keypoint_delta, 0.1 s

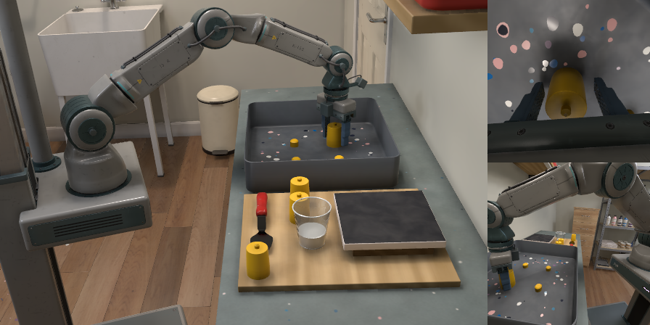R 220 706 1501, 0 100 1, 57 1 -82, 66. Base. Camera 734, -3 46 89, 100 6 0

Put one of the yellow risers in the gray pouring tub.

R499485500 B500500500
